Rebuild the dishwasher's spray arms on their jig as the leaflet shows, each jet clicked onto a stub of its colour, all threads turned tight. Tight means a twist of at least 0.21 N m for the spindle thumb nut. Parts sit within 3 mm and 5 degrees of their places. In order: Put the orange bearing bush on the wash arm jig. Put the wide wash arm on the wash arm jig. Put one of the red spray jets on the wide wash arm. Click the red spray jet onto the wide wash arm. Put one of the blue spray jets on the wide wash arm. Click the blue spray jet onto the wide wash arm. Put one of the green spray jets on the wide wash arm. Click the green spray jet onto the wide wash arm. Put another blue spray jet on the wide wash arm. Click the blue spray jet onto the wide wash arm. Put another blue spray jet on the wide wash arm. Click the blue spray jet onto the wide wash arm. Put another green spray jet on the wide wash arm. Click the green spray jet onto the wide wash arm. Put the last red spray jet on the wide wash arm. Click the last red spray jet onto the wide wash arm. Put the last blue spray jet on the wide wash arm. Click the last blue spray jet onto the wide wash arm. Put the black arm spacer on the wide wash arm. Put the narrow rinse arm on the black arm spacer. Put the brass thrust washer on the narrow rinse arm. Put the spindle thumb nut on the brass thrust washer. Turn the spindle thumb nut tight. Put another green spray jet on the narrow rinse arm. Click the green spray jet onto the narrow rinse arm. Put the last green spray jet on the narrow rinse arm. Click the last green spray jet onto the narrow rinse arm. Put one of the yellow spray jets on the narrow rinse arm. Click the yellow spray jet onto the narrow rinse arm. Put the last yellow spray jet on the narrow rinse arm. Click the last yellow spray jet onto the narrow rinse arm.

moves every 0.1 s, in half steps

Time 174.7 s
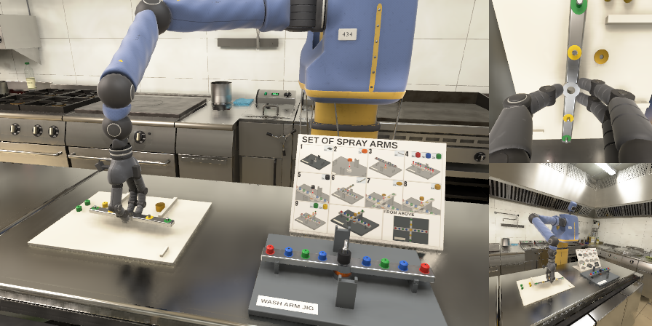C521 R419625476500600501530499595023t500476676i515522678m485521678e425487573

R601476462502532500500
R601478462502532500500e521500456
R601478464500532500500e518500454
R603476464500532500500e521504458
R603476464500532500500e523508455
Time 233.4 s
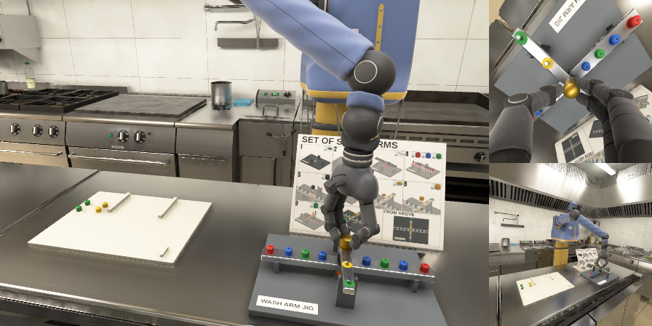C521 R561609421500600500449500586022t500476676i515520678m485521678e500468495

R502498502498606500500
R502498502500606500500e488544502
R502498502500604500500
R502498502500602502500
R502498502500602502500
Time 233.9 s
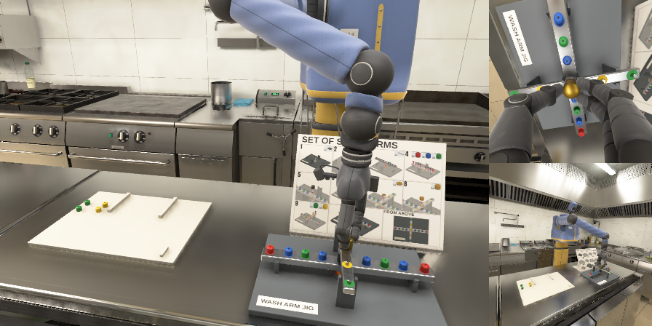C521 R561609421500600500552500586022t500476676i515520678m485521678e494479496

R503498504500600500500e490540502
R503498504500600500500
R503498504500600500500
R503498504500602500500e496536501
R503498504500600502500
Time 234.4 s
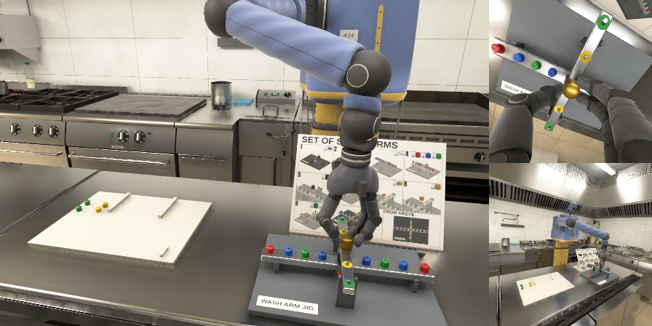C521 R560609422500600500600500509022t500476676i515520678m485521678e491489498

R503498504500600502500
R503498504500600500500
R503498504498600500500e497532505
R503498504498600502500
R505498503500600502500
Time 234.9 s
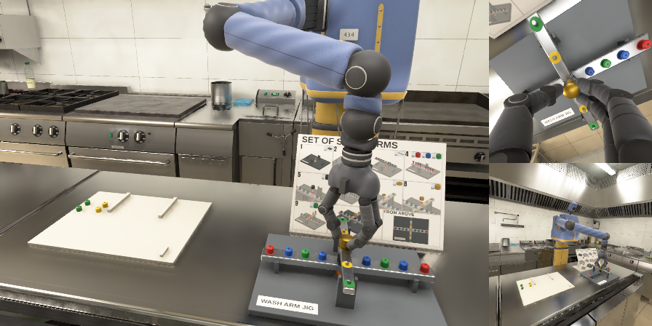C521 R561609422500600500573500432022t500476676i515520678m485521678e490497499

R505498503500600500500e502528502
R503498504500600500500
R503498504500602500500
R502498502500602500500
R503498504500588500500
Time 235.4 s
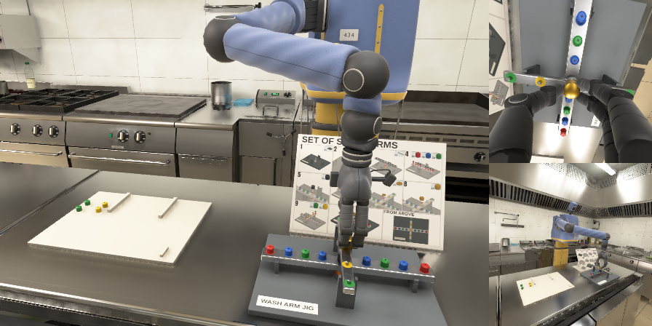C521 R561609422501600500480500402022t500477676i515520678m485521678e489504500

R503498504500550502500e506508499
R503498504500516502500
hold
hold
R501498504500496500500t500505498i500496499m500494498
R501498504500490500500t500501500i500499500m500499500e503484495
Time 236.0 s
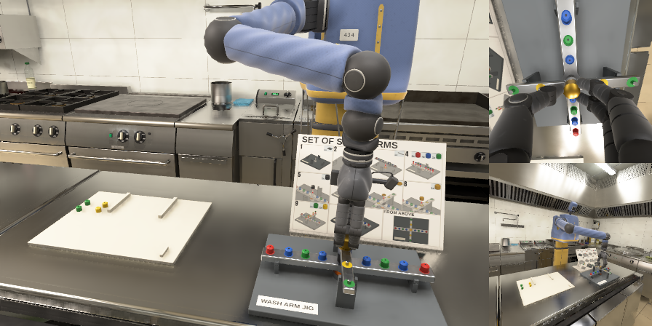C521 R561609422500600500467500406022t500477676i515520678m485522678e490505500

R501498504500478500500t500499500i500501500m500501500e505476493
R502498502500462500500t500497500i500502500m500502500
R500498502500436500500t500496500i500503500m500504500
R500498502500412500500
R500496502500402500500t500499500i500502500
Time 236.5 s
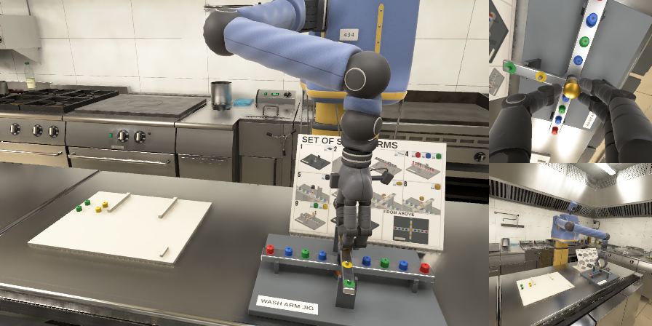C521 R561609422500600500504500400029t500473676i515524678m485525678e490499500

R502496502500400500500i500503500m500502500
R502496500500400500500t500499500m500501500e509476492
R502496500500400500500
R502496500500402500500e507472495
R502496502502402500500
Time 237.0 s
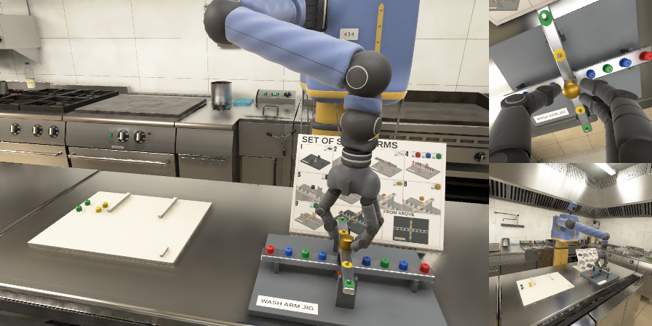C521 R561609422500600500583500444033t500472676i515527678m485527678e491492498

R502496502502400500500
R502496500500400500500e513470492
R502498502500400500500
R502494500500402500500
R502496500500402498500e511470494
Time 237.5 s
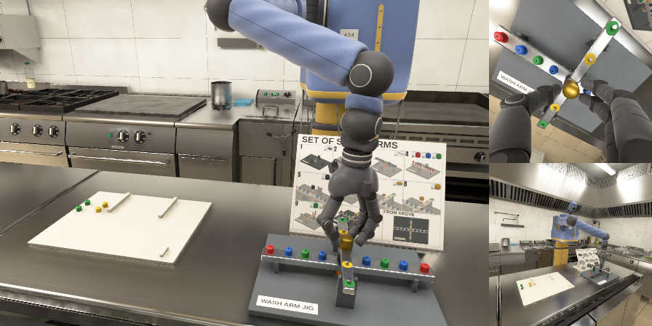C521 R561609421500600500591500540033t500471676i515527678m485527678e493484497

R502496500500398500500
R504498501500396500500
R504500501500396500500
R504494499500396500500e523466492
R505496503500396500500
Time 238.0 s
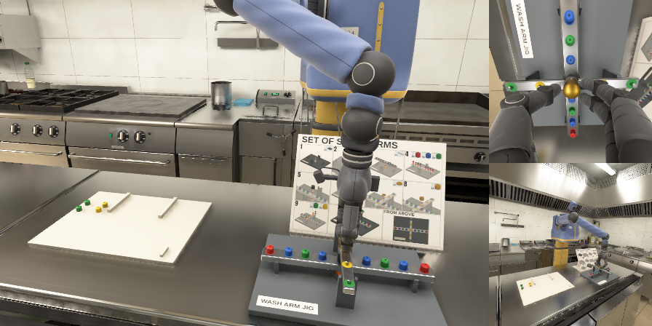C521 R561609421500600500519500598033t500471676i515527678m485527678e497474495

R505496503500396500500e523462494
R502494502500396500500
R502496502500396500500
R505496503500396500500e529466493
R505496503500394500500
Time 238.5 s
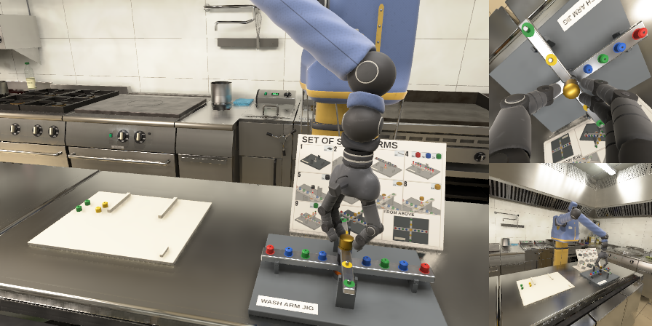C521 R561609421500600500430500571033t500471676i515527678m485527678e504463494

R503496504502392500500
R502496502500390500500e539462493
R503496504500390498500
R503496504500392500500
R501496504500394500500
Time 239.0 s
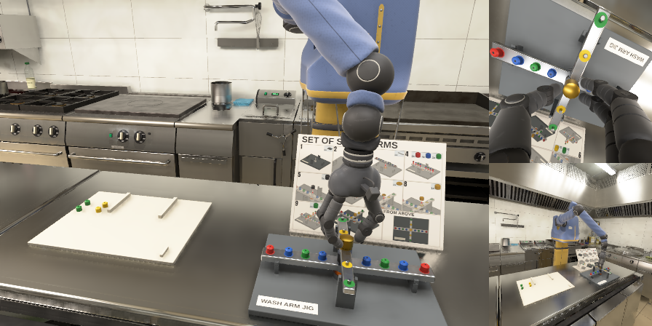C521 R561609421500600500402500478033t500471676i515527678m485527678e513451493

R501496504500400500500
R500496502500414500500
R503498504500448500500e517498495
R502496502500482500500
hold
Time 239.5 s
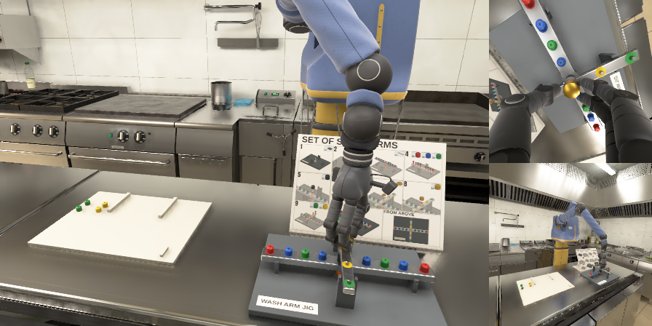C521 R561609422500600500433500426033t500471676i515527678m485527678e520445492

hold
Rt500505500i500494500m500495500e493518497
R505498503500502500500
R503498504500506500500i500494500m500495500
R502498502500510500500t500499500i500494500m500494500
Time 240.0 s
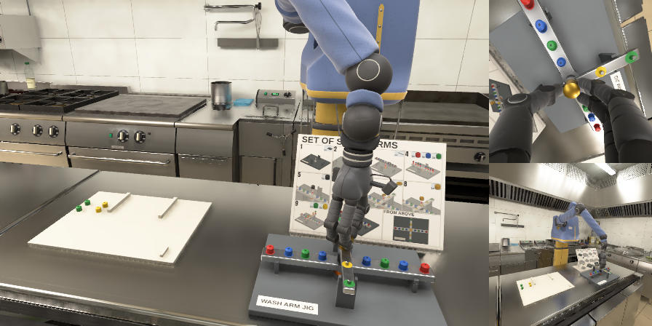C521 R561609422500600500432500427025t500475677i515522679m485523678e518446492

R502498502500516500500t500499500i500499500m500494500
R504498501500524500500t500503499i500498499m500498499
R505498503500542500500t500508498i500497498m500498498
R503498504500562500500t500510497i500494497m500495497
R502496502500582500500t500507498i500494498
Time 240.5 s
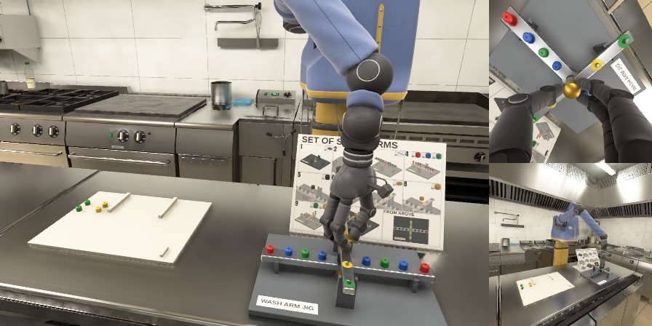C521 R562609422500600500412500453022t500477676i515521678m485522678e514450493

R502496502500598502500t500507498i500493498m500493498
R502498502500604502500m500493498
R502496502500604500500
R502496502500606500500t500508497
R502498502500606502500
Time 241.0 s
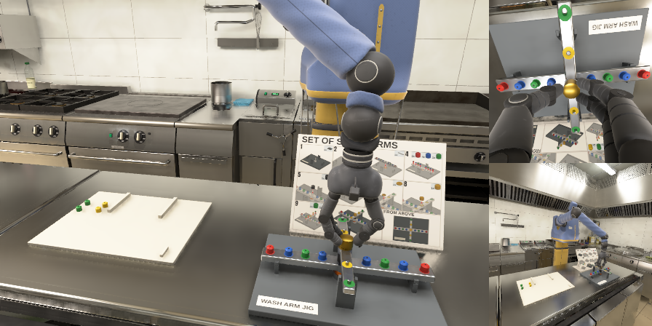C521 R561609421501600500410500544022t500476676i515520678m485521678e504462494

R502498502500606502500
R503498504498606500500e482548501
R503498504498606500500
R502496502500604500500
R502498502500604500500
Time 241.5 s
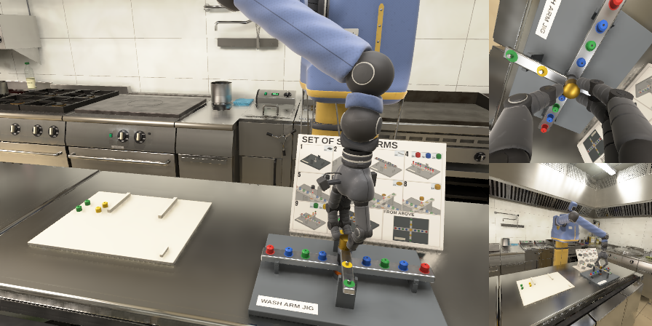C521 R561609421500600499477501597022t500476676i515520678m485521678e497473495

R502498502500604502500e490542502
R503498504500604500500
R505498503500602500500
R503498504500600500500
R503498504500600502500
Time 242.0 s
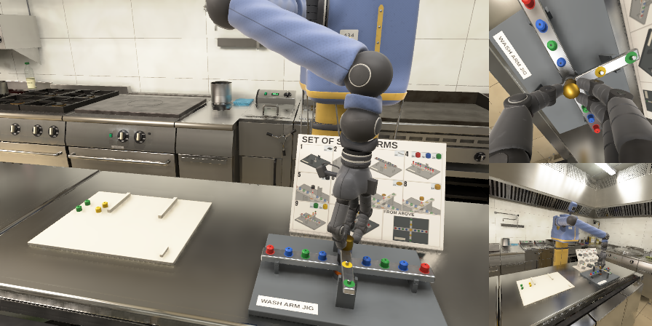C521 R561609421500600500567500575022t500476676i515520678m485521678e492484497

R505498503500600502500e500532502
R505498503500600500500
R503498504500600500500
R503498504500602500500e498534502
R503498504500602500500
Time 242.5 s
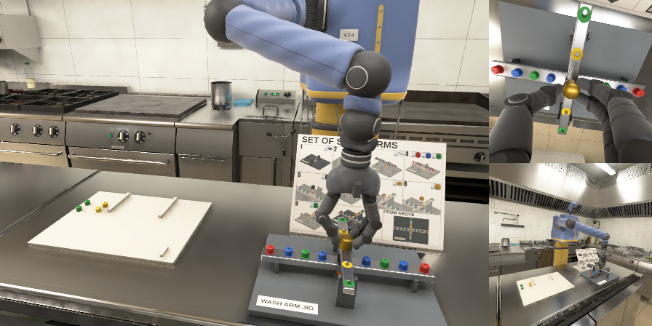C521 R561609422500600500600500491021t500476676i515520678m485521678e491492498

R505498503498600502500
R505498503498600502500
R505498503500600500500e502530502
R503498504500600500500
R503498504500600500500
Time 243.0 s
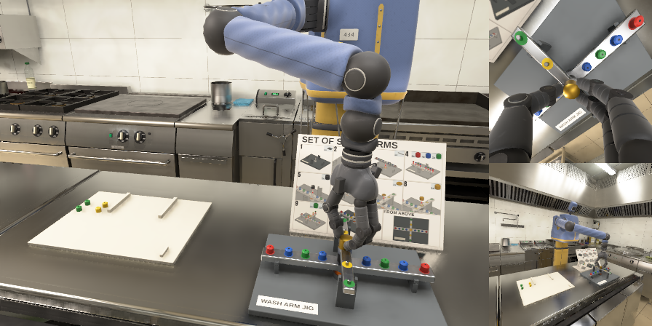C521 R561609422500600500543500410021t500476676i515520678m485521678e490500500

R505498503500600500500e501526504
R505498503500600502500
R505498503500588502500
R503498504500552500500
R503498504
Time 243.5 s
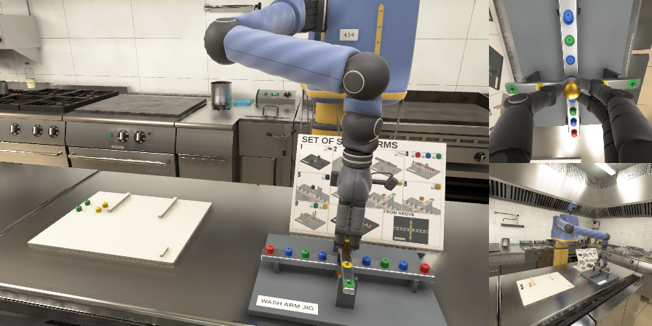C521 R561609422500600500467500405021t500477676i515520678m485521678e490506501

hold
hold
R503496504500496502500t500505499i500496499m500495499e507492495
R503496504500490502500t500501500i500499500m500499500e507478493
R503498504500478500500t500499500i500501500m500501500
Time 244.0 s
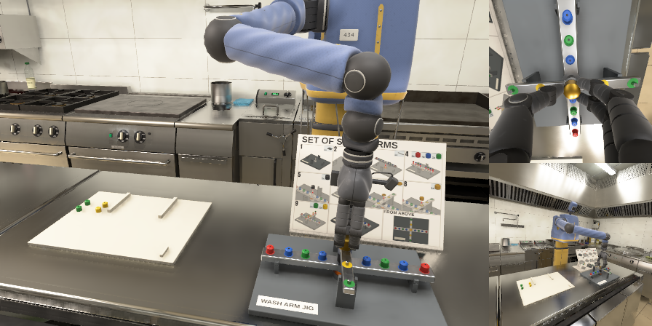C521 R561609422500600500469500405022t500477676i515521678m485522678e490504500

R500498502500462500500t500497500i500502500m500502500
R500498502500436500500t500496500i500503500m500503500
R502496502500412500500m500503500
R502496502500402500500t500499500i500503500m500503500e507474493
R500496502500400500500
